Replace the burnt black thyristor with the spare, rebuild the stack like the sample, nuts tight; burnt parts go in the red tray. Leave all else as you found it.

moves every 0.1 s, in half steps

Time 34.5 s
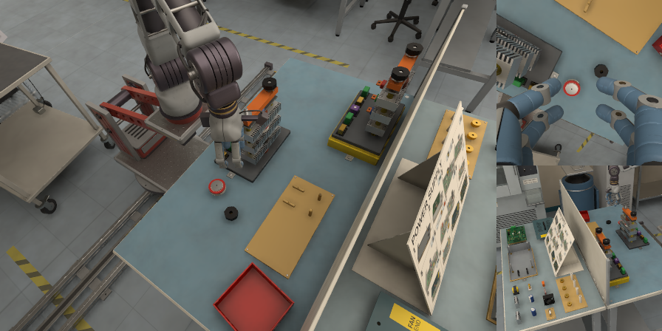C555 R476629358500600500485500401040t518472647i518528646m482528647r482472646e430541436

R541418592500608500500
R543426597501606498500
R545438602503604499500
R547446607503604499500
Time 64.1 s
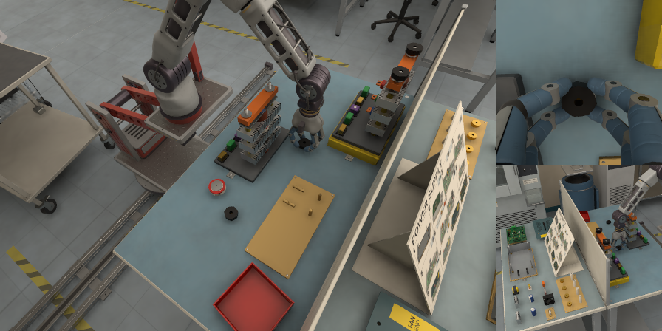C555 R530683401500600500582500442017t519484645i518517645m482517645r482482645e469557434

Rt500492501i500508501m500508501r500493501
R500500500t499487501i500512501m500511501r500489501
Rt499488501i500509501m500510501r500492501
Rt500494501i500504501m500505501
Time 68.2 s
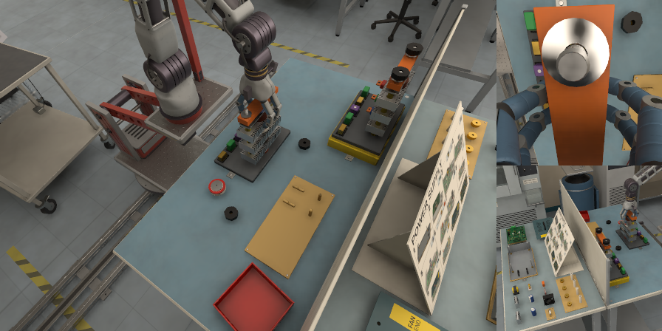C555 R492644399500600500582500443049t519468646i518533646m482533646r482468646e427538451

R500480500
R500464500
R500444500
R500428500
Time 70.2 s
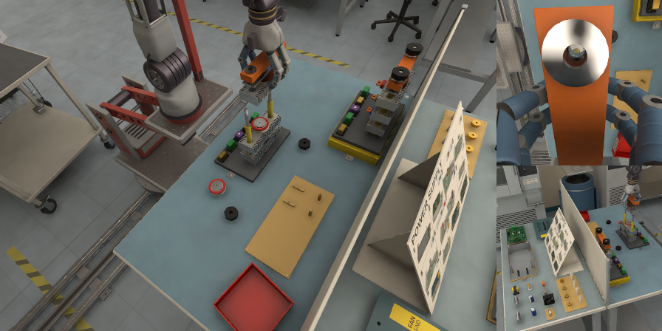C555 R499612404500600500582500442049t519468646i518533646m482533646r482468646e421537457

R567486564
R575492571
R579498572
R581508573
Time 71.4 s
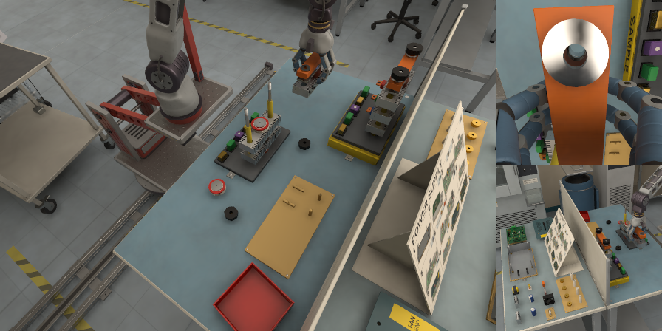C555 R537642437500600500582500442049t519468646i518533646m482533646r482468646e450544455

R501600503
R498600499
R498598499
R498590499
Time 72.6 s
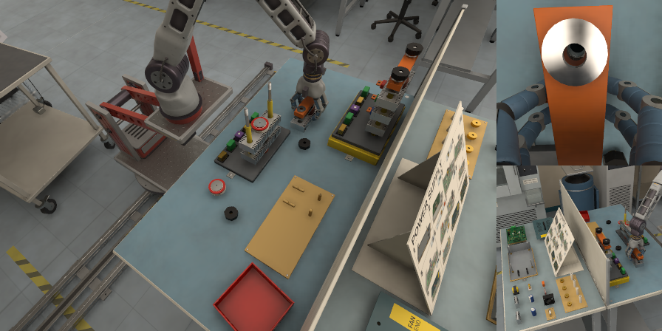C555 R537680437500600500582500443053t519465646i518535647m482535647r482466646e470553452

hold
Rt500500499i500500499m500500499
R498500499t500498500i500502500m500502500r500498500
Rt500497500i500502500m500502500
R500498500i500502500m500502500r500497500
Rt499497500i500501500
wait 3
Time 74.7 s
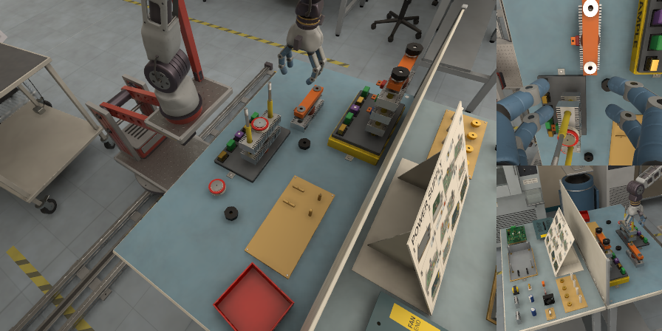C555 R522628425494600505582508443066t518459647i518541647m482540646r482459647e442541453

R411442417506500511500
R405454415506500511500
R402468411504500510500
R406482413504500510500
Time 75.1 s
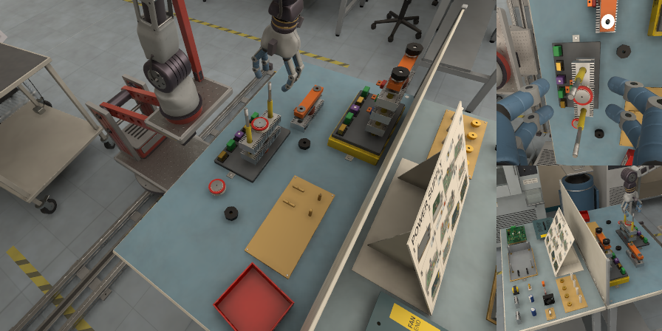C555 R502619408487599509581516443066t518459647i518541647m482540646r482459647e433539451

R421496428
R444512447502498505500
R469540470
R490570487499500502500
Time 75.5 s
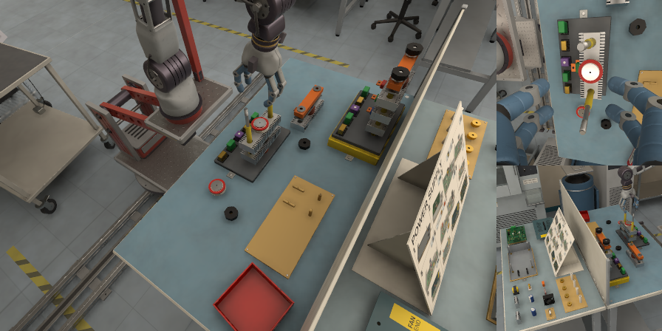C555 R492623399485598511581519444066t518459647i518541647m482540646r482459647e430539449

R498592499
R502602501
R500604500
R500604500
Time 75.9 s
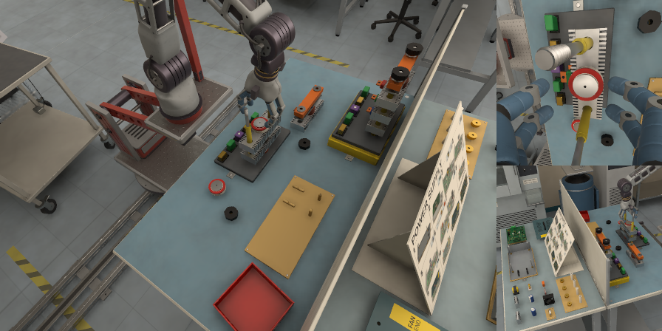C555 R492644399484598511581519444066t518459647i518541647m482540646r482459647e435540445

R500594500
R500582500t500502500i500498500m500498500r500502500
R500556500t500503500i500496500m500496500r500504500
R500534500t500512498i500482497m500482497r500518497
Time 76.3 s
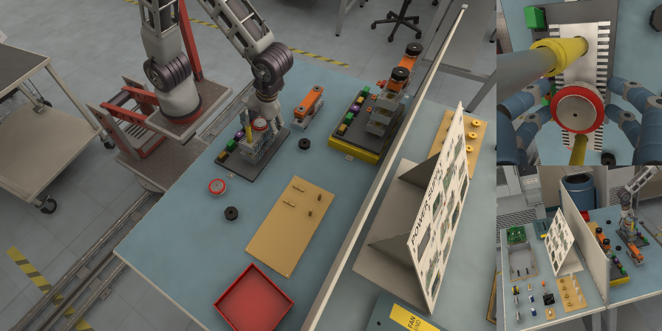C555 R492658399484598511581519444062t518461647i518539647m482538646r482461647e441543441

R500514500t500502500i500498500m500498500r500502500
Rt500503500r500502500
Rt500508499i500487498m500487498r500513498
Rt500525494i500464489m500465489r500535489
Rt500537485i500447475m500448475r500551475
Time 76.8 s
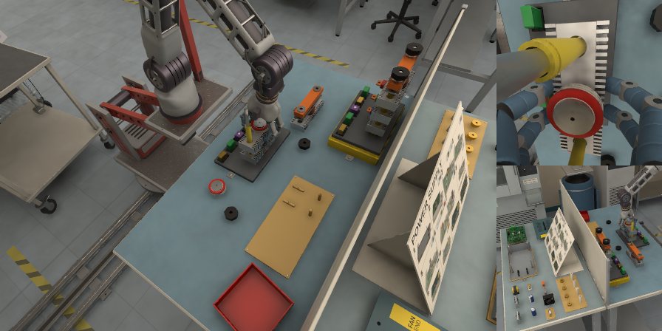C555 R492659399485598511581519444052t519466646i518535646m482535646r482467646e442543440

Rt500539483i500446471m500446472r500554471
Rt500538484i500446472r500553472
Rt500536485i500447473m500447474r500551473
Ri500448474m500448474r500550474
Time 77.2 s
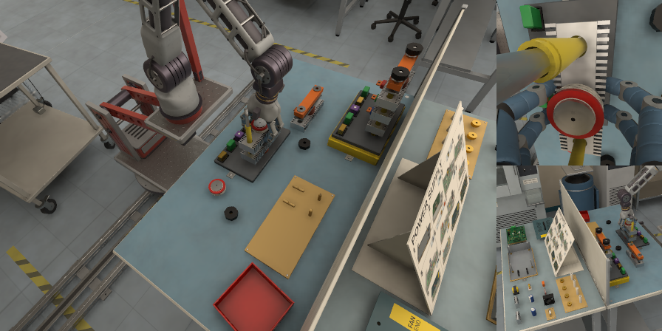C555 R492659399485598510581518444050t519468646i518534646m482534646r482468646e442543440

Rt499535486i500449475m500449475r500550475
hold
R499498502t499534486m500450476r500549475
R500494500
R500486500
R500474500
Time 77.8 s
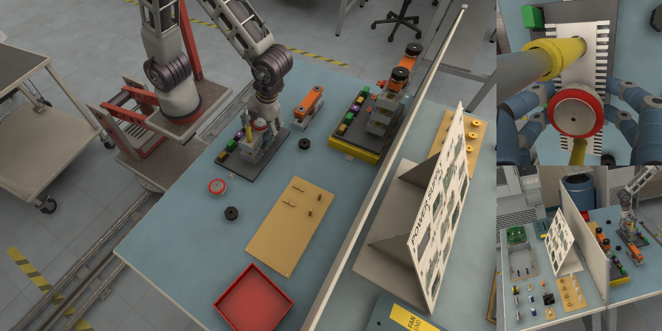C555 R492658399485598511581519444050t518468646i518534646m482534646r482468646e442543440

R500454500
R500438500
R500422500
R500416500
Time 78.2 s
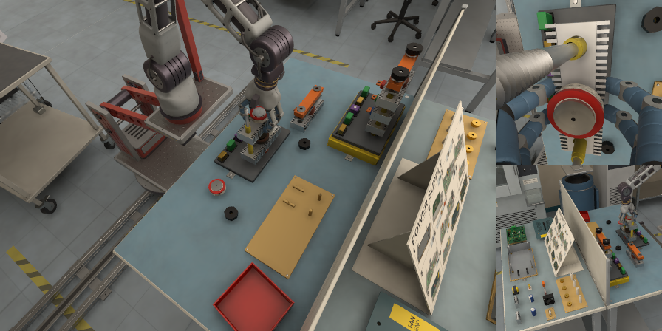C555 R492646399485598511581519444050t518468646i518534646m482534646r482468646e437541444

R503416499
R502418501
R500418500
R500416500
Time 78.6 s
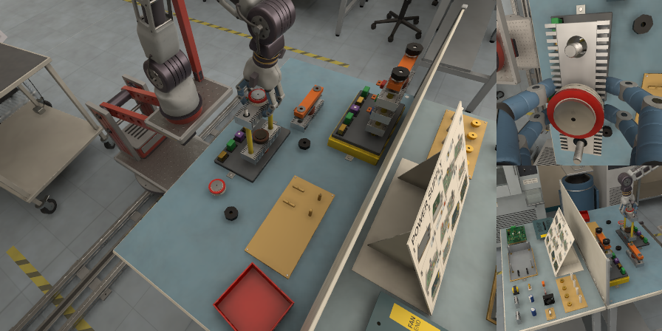C555 R492630399485598511581519444050t518468646i518534646m482534646r482468646e432539448

R501420498
R500424500
R500442500
R500460500
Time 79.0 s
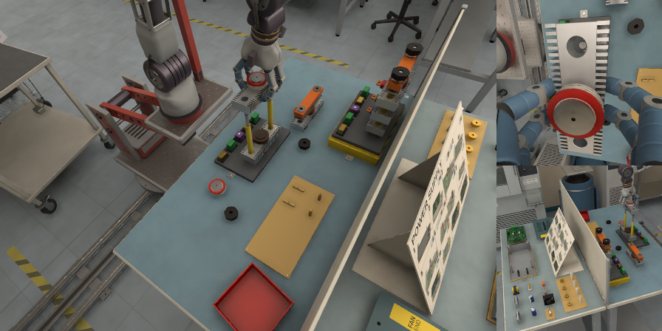C555 R492617399485598511581519444050t518468646i518534646m482534646r482468646e429539450

R500480500
hold
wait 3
R504492510
R510488523
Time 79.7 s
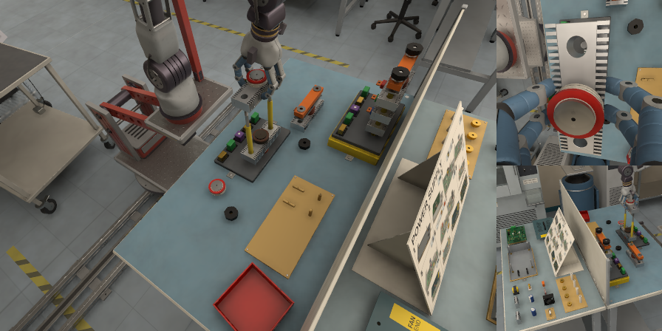C555 R492615399484598511581519444050t518468646i518534646m482534646r482468646e429539450

R519484549
R527484567
R535484590
R538490599
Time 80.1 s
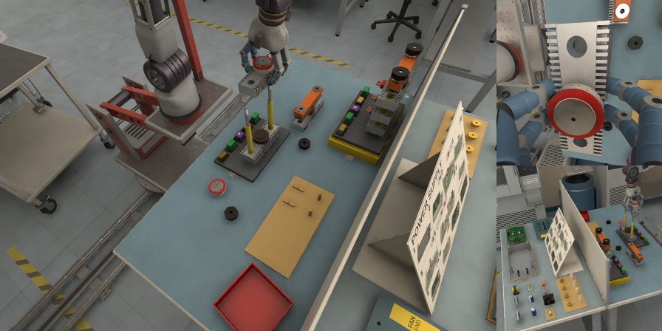C555 R498613412484598510581519444050t518468646i518534646m482534646r482468646e428538454

R540496604
R542506605
R542516605
R539526602501500498500
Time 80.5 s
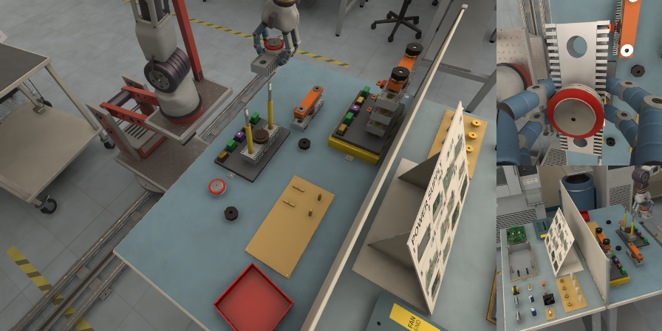C555 R506615433484598510581519444050t518468646i518534646m482534646r482468646e428538458

R537538595
R537550590
R534564582
R530576575
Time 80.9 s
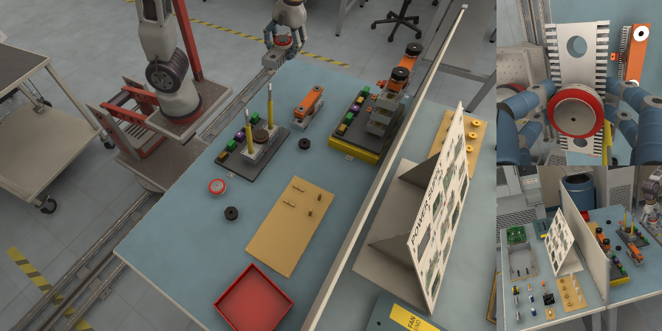C555 R514625452485598510581518444050t518468646i518534646m482534646r482468646e434539460

R527586562
R522594552
R516600541
R514604534
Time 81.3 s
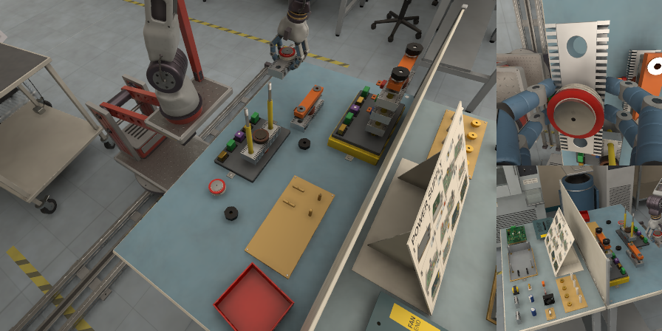C555 R519645463485598510581518444050t518468646i518534646m482534646r482468646e444541461

R510608523
R507608516
R505602509
R504594506499500497500
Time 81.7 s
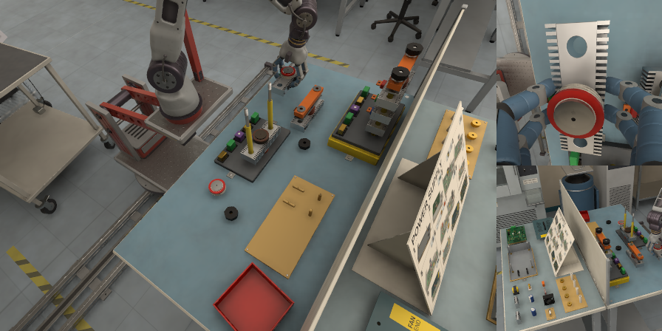C555 R521667467485598510581518444050t518468646i518534646m482534646r482468646e457546462

R501576503
R498558499
R501536498
R498524499t500526491i500460484m500460485r500539484
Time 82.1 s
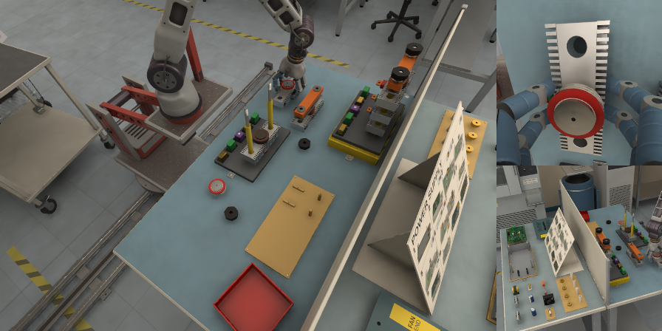C555 R521681468486598510581517444050t518468646i518534646m482534646r482468646e465550462

R500512500t500509498i500485497m500485497r500514497
Rt500499500i500500501m500500501r500500501
Ri500501500m500501500
Rr500500501
R498500499t499500500i500500499m500500499r500500499
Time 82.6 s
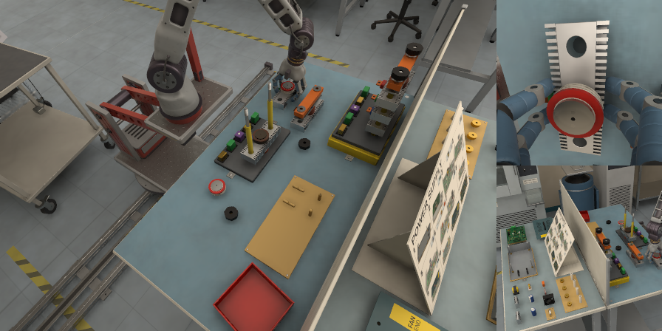C555 R521682468486599510581517444055t519465646i518537646m482537646r482466646e466551462

Rt500498500i500502500m500502500r500499500
Rr500498500
Rt500498500r500498500
Rm500500499
R499500502t499498500i500499500m500499500
hold
R500500500
R500498500
R500492500
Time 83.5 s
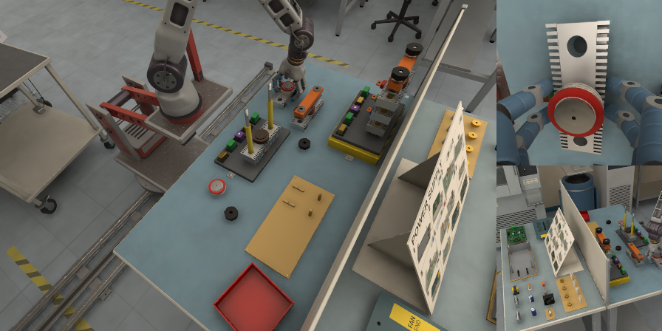C555 R521682468486599510581517444058t518463646i518537647m482537646r482464646e466551462

R500480500t500499500i500501500m500501500r500499500
R500454500
R499426497
R493400484500498500500r500499500
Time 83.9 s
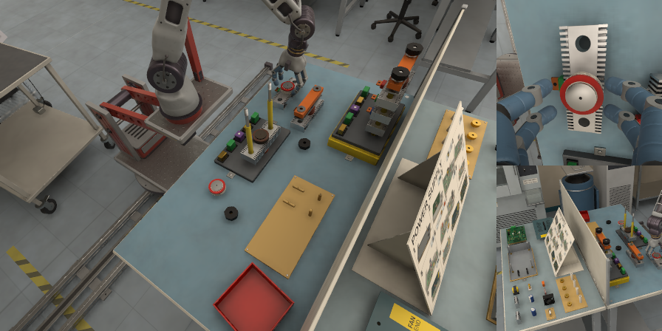C555 R521671467486599510581517444060t518463646i518538647m482538646r482463646e460547462

R487386467501494498500t500500501r500498500
R477384445500490496500
R471394428498484495500t500499501
R466404413498480495500
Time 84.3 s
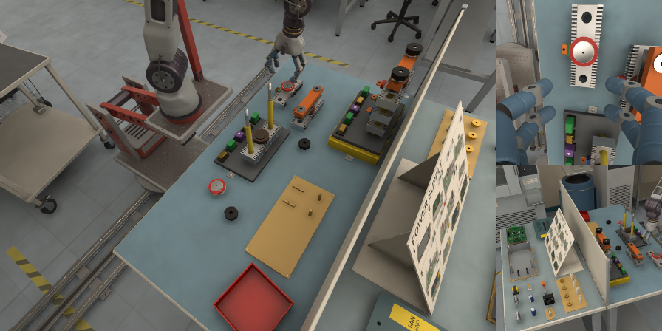C555 R516648455489599508586514451060t518462647i518538647m482538646r482462646e443541460

R463414405499476493500
R458420399497474492500
R459424397497472492500
R458428395495472491500
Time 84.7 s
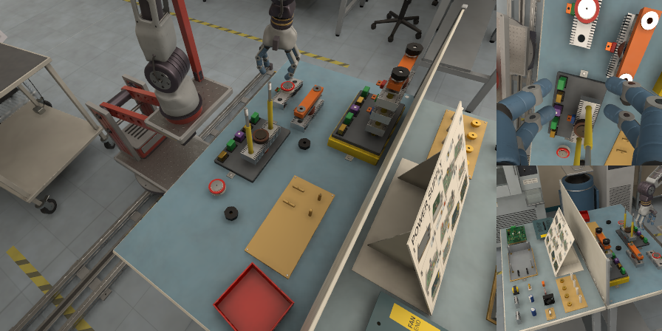C555 R507632435494600505594508468060t518462647i518538647m482538646r482462646e428538458

R458434390495472491500
R456440390494474493500
R456448385496476494500
R454458389495480496500
